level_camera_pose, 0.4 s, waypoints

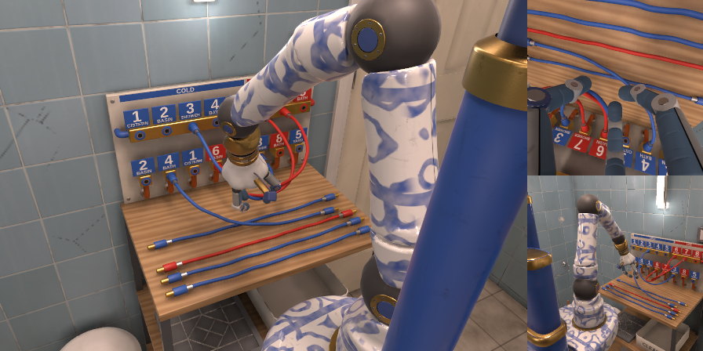R -10 539 735, 8 94 32, -99 10 -6, 28, tips 0 -39 146, 12 7 147, -12 7 147. Base. Camera 675, 2 54 84, 100 -4 0
R497635434508594532401510494028t500500500i500500500m500500500 B500500500

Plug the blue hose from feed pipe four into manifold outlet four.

R533638441515594529404507527029i500500501
